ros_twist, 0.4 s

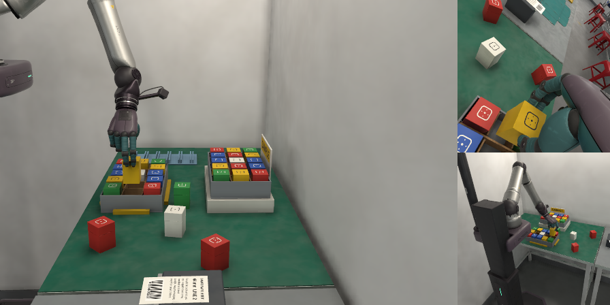R 481 -102 148, 0 0 -100, 2 -100 0, 40, tips 15 18 124, 24 74 125, 6 74 125, -10 42 56, -22 42 51. Base. Camera 667 -1239 520, 7 95 -29, 100 -6 3

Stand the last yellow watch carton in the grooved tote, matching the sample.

twist: {linear: {x: 0.000, y: -0.007, z: -0.118}, angular: {x: 0.01, y: 0.00, z: 0.00}}
gripper: {position: 0.026}
thumb: {thumb_x: 0.000, thumb_y: 0.000, thumb_z: 0.000}
index: {index_x: 0.000, index_y: 0.000, index_z: 0.000}
middle: {middle_x: 0.000, middle_y: 0.000, middle_z: 0.000}
ring: {ring_x: 0.000, ring_y: 0.000, ring_z: 0.000}
little: {little_x: 0.000, little_y: 0.000, little_z: 0.000}
cmd_vel: {linear: {x: 0.000, y: 0.000}, angular: {z: 0.000}}
